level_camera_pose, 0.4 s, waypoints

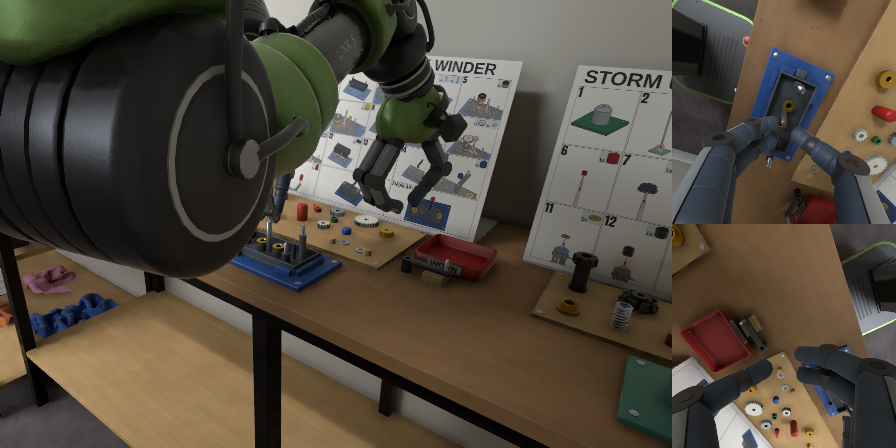R 93 191 544, 0 100 0, -84 0 -54, 21, tips 0 -20 129, 12 18 130, -12 19 130. L -79 219 604, 1 100 0, 33 0 95, 14, tips 0 16 145, 12 -14 147, -12 -15 147. Base. Camera 302, 2 37 93, 100 -5 0
R523548386500600500416500446021t500500500i500500500m500500500 L480555401501600500533500595014t500500500i500500500m500500500 B500500500

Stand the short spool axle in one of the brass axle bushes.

L480563401500600500533500595014t500499500
